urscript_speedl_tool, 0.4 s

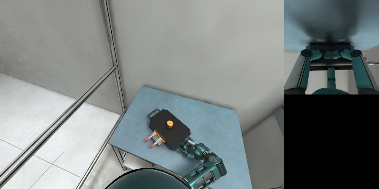R 279 789 300, -54 60 60, -84 -41 -34, 0, tips 0 -6 136, 6 3 136, -5 3 136. Base. Head 7 46. Camera 832, 0 72 69, 100 0 0

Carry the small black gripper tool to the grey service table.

speedl(in_tool([0.003, -0.001, 0.006, -0.03, -0.03, -0.01]), a=5)
rq_move(222)
set_thumb([0.000, 0.000, 0.000])
set_index([0.000, 0.000, 0.000])
set_middle([0.000, 0.000, 0.000])
set_base([0.000, 0.000, 0.000])
set_head([0.00, 0.00])
